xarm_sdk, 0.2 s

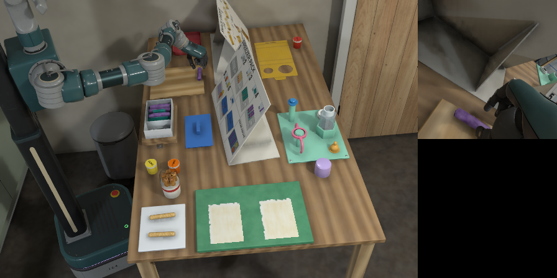R 660 104 863, 0 1 -100, 92 -40 -1, 16, tips 15 25 125, 15 68 126, 7 44 74, -10 40 66, -21 39 59. Base. Camera 161 -1414 1995, 22 67 -71, 92 -39 -8
arm.set_servo_cartesian([660.0, 103.7, 863.4, -179.5, -0.6, 66.7])
arm.set_gripper_position(145)
arm.move_thumb(14.7, 24.8, 124.6)
arm.move_index(15.4, 68.4, 125.8)
arm.move_middle(6.6, 44.0, 73.7)
arm.move_ring(-9.7, 39.8, 66.2)
arm.move_little(-21.3, 39.0, 59.3)
base.move(0.0, 0.0, 0.0)

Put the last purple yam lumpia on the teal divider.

arm.set_servo_cartesian([660.6, 104.1, 844.8, -179.6, -0.6, 66.8])
arm.set_gripper_position(117)
arm.move_thumb(15.7, 28.8, 124.6)
arm.move_index(15.4, 64.4, 125.8)
arm.move_middle(6.6, 44.1, 73.3)
arm.move_ring(-9.7, 39.7, 65.8)
arm.move_little(-21.1, 39.0, 59.4)
